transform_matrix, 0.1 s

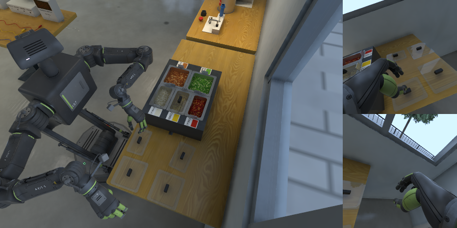R 564 -399 252, 27 1 -96, 88 -40 24, 25, tips 15 27 124, 24 66 125, 7 67 125, -10 40 66, -21 39 60. L 436 -37 148, 1 -37 -93, -100 -3 0, 30, tips 15 -24 125, 23 -70 126, 6 -69 125, -10 -40 66, -21 -39 60. Base. Camera 789 -432 1065, -19 50 -84, 94 35 -1
right matrix: 0.387 0.883 0.266 0.564 0.915 -0.403 0.006 -0.399 0.113 0.241 -0.964 0.252; gripper: 0.025; thumb: 0.015 0.027 0.124; index: 0.024 0.066 0.125; middle: 0.007 0.067 0.125; ring: -0.010 0.040 0.066; little: -0.021 0.039 0.060
left matrix: 0.025 -1.000 0.011 0.436 -0.929 -0.027 -0.368 -0.037 0.368 -0.001 -0.930 0.148; gripper: 0.030; thumb: 0.015 -0.024 0.125; index: 0.023 -0.070 0.126; middle: 0.006 -0.069 0.125; ring: -0.010 -0.040 0.066; little: -0.021 -0.039 0.060
base: 0.000 0.000 0.000

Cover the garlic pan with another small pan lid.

right matrix: 0.388 0.883 0.266 0.564 0.915 -0.403 0.004 -0.399 0.111 0.242 -0.964 0.252; index: 0.024 0.067 0.125; middle: 0.006 0.066 0.125; little: -0.021 0.039 0.059
left matrix: 0.025 -1.000 0.012 0.436 -0.929 -0.028 -0.368 -0.034 0.368 -0.002 -0.930 0.100; thumb: 0.016 -0.024 0.124; middle: 0.006 -0.070 0.125
